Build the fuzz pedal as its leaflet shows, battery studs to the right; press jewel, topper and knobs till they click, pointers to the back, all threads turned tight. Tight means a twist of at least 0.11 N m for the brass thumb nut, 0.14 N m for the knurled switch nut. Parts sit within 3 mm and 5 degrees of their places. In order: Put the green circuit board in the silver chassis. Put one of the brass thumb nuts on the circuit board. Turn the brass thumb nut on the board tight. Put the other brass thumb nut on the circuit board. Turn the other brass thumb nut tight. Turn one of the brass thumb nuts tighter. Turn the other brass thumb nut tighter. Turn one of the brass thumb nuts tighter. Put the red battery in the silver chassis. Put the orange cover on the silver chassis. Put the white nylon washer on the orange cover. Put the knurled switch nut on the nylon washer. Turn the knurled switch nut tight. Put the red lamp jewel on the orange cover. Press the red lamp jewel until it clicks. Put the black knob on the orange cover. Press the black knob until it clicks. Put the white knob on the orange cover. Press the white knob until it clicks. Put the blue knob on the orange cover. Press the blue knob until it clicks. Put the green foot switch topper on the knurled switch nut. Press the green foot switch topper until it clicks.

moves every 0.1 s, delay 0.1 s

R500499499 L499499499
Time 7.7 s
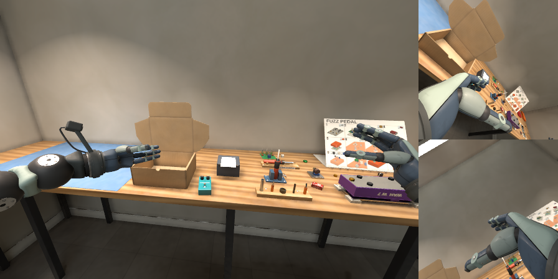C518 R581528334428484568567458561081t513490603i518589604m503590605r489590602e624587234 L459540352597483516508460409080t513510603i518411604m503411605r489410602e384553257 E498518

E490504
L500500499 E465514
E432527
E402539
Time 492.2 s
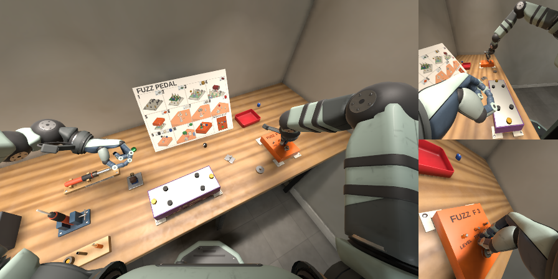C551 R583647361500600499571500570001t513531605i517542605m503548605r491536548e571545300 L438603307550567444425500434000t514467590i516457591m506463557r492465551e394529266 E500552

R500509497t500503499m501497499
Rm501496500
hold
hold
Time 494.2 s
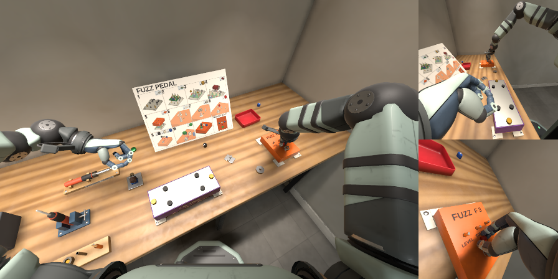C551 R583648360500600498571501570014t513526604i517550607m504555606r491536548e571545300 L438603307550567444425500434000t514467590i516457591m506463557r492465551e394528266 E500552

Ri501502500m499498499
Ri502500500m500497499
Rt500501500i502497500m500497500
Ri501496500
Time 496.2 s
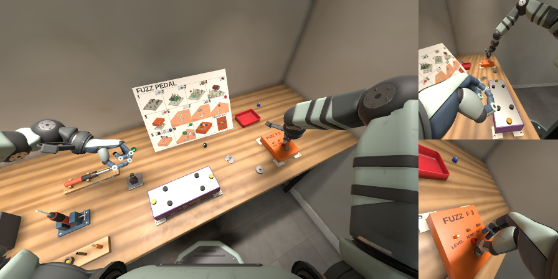C551 R585641359500600499571500570019t512522606i517561607m504547600r491535548e572541297 L438603307550567444425500434000t514467590i516457591m506463557r492465551e394528265 E500552

Rt501471499i496528497m501490466r500499505
Rt501478497m501498475r500499505
Rt500487497i498508498m501499489r500499504
Rm500499495
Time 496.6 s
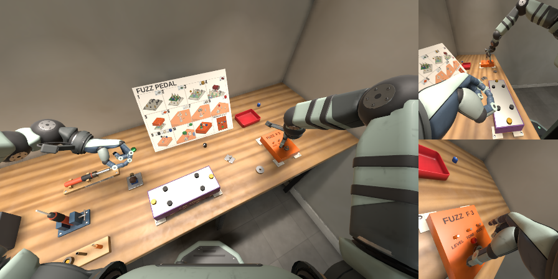C551 R585641359500600499571500570058t513492604i513588604m505537566r491534554e572541297 L438603307550567444425500434000t514467590i516457591m506463557r492465551e394528265 E500552

Rm500500497
Rt500503501i500498501
Rt500504501i500496501
Rt500504501i500495501
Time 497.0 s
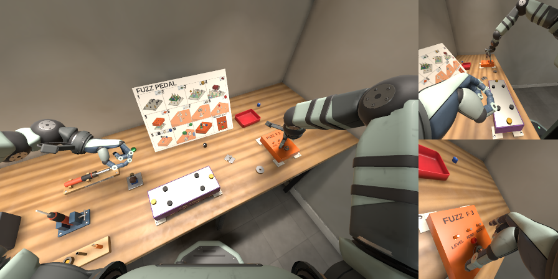C551 R585641359500600499571500570056t513492604i513586605m505537563r491533555e572541297 L438603307550567444425500434000t514467590i516457591m506463557r492465551e394528265 E500552

Rt500505500i500495499
Rt500505498i500495497
Rt500505497i500495494
Rt500505494i500496494
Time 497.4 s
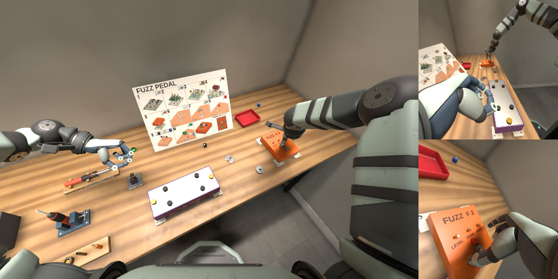C551 R585641359500600499571500570045t513499603i513577602m505537563r491533555e572541297 L438603307550567444425500434000t514467590i516457591m506463557r492465551e394528265 E500552

Rt500504494i500496494
Rt500505494i500496494
Rt500505493i500496494
Rt500505494i500496495
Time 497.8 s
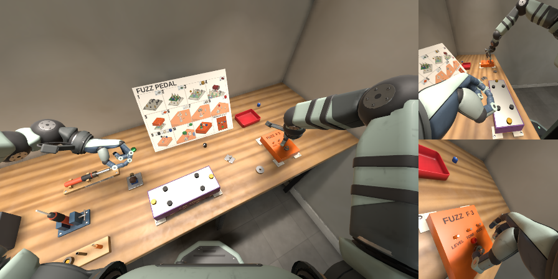C551 R585641359500600499571500570036t513505595i513571594m505537563r491533555e572541297 L438603307550567444425500434000t514467590i516457591m506463557r492465551e394528265 E500552

Rt500504495i500496497
Rt500505498i500496499
Rt500505499i500495500
Ri500495500
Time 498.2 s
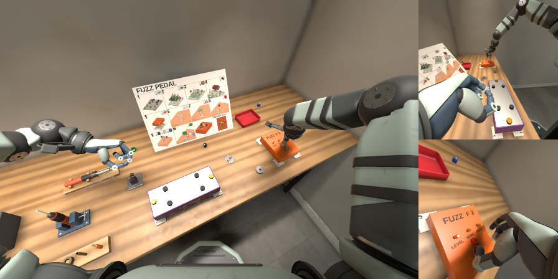C551 R585641359500600499571500570027t513511591i513566591m505537563r491533555e572541297 L438603307550567444425500434000t514467590i516457591m506463557r492465551e394528265 E500552

Rt501505500i501495500
Ri501495500
Ri501495500
Rt500502500i500495500
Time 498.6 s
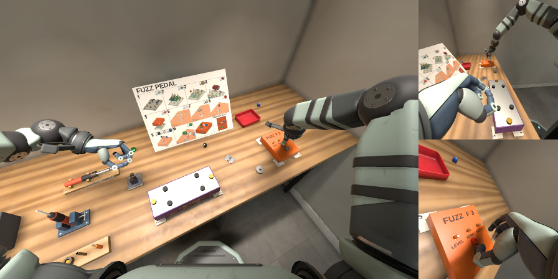C551 R585641359500600499571500570019t514516591i514560591m505537563r491533555e572541297 L438603307550567444425500434000t514467590i516457591m506463557r492465551e394528265 E500552

Rt500502500i500495500
Rt500503499i500495500
Rt501504500i501495500
Rt501504500i501495500
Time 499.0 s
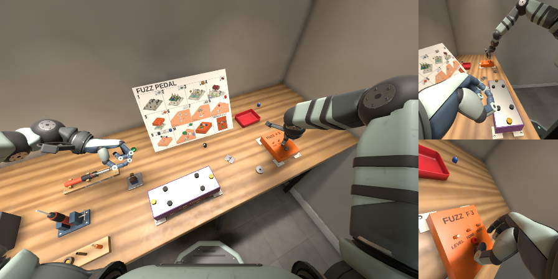C551 R585641359500600499571500570012t514520591i515553592m505537563r491533555e572541297 L438603307550567444425500434000t514467590i516457591m506463557r492465551e394528265 E500552

Rt500504500i500495500
Rt500504500i500495500
Rt500504500i500495500
Rt500504500i501495500
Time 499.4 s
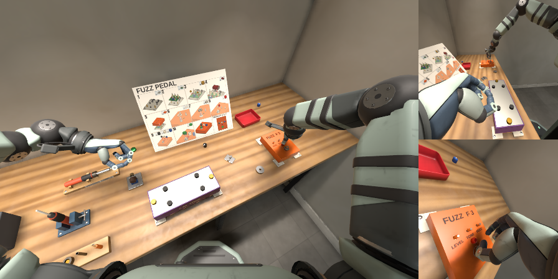C551 R585641359500600499571500570005t514524591i515548592m505536563r491533555e572541297 L438603307550567444425500434000t514467590i516457591m506463557r492465551e394528265 E500552

Rt500504500i501495500
Rt500504500i501496500
Rt500504500
Rt500505499
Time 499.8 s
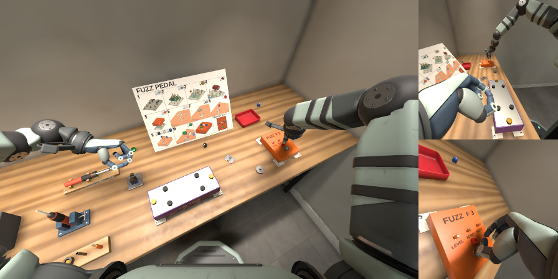C551 R585641359500600499571500570000t515529591i516543592m505536563r491533555e572541297 L438603307550567444425500434000t514467590i516457591m506463557r492465551e394528265 E500552

Rt500505499i500499499
Rt500505500
Rt500504500
Rt500502500
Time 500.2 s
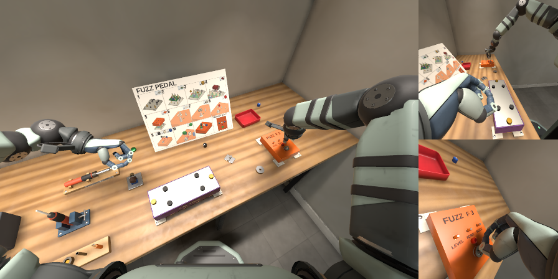C551 R585641359500600499571500570000t514534591i516543592m505537563r491533555e572541297 L438603307550567444425500434000t514467590i516457591m506463557r492465551e394528265 E500552

Rt500502498i500497498m500500499r500500499
Rm500500497r500501498
Rr500500498
Rt501502499m500500497r500500498
Rm500500497r500500498
Rr500501498
hold
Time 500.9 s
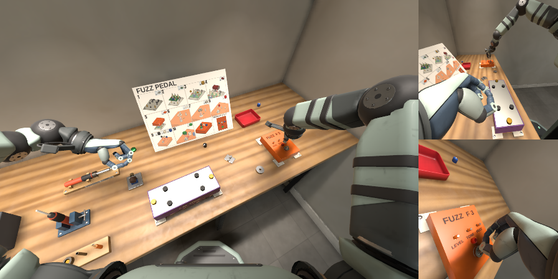C551 R585641359500600499571500570000t515533590i516542591m505537558r491535551e572541297 L438603307550567444425500434000t514467590i516457591m506463557r492465551e394528265 E500552

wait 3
R501501499t500502499
R501503499
R501503499
R500503499
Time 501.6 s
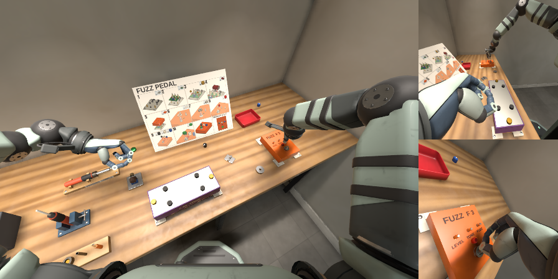C551 R585642359500600499571500570000t514533590i516542591m505537558r491535551e572541297 L438603307550567444425500434000t514467590i516457591m506463557r492465551e394528265 E500552

R500504499
R500504499t500501499
R501503499
R501503499
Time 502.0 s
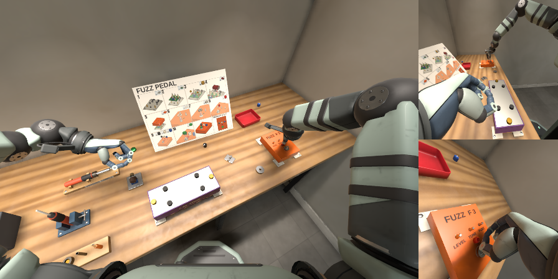C551 R585644359500600499571500570000t514533590i516542591m505537558r491535551e572543298 L438603307550567444425500434000t514467590i516457591m506463557r492465551e394528265 E500552

R501503498
R500503498
R500503499
R500503499
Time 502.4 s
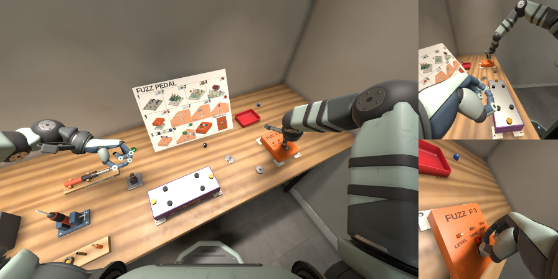C551 R585646359500600499571500570000t514533590i516542591m505537557r491535551e572544298 L438603307550567444425500434000t514467590i516457591m506463557r492465551e394528265 E500552

R501502499
R501500499
hold
hold
